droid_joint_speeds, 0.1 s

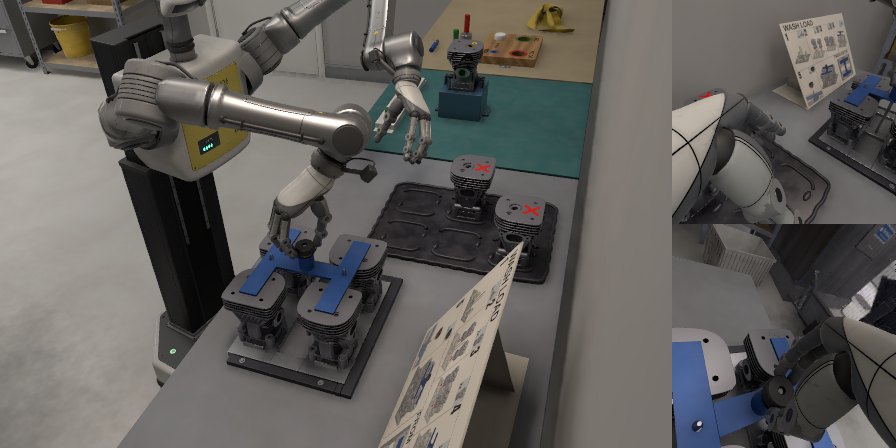R joints 117 52 -120 72 -67 108 -30, 616 -292 192, 0 0 -100, -55 -83 0, 34, tips 15 27 134, 25 77 135, 7 77 135, -11 76 131. L joints 117 72 -114 126 90 -16 72, 591 82 204, -20 -54 -82, -94 35 -1, 104, tips 9 10 133, 24 -110 136, 6 -112 136, -11 -112 132. Torso joints 625. Base. Camera 1187 -965 885, -48 65 -59, 83 55 -6

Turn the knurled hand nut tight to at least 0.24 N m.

[0.29, 0.35, 0.05, 0.92, -0.81, -0.76, -1.32, 0.69, 0.000, 0.000, 0.000, 0.000, 0.000, 0.000, 0.000, 0.000, 0.000, 0.000, 0.000, 0.000, 0.00, 0.00, 0.00, 0.00, 0.01, 0.00, -0.01, 0.00, 0.000, 0.000, 0.000, 0.000, 0.000, 0.000, 0.000, 0.000, 0.000, 0.000, 0.000, 0.000, 0.000, 0.000, 0.000, 0.00]
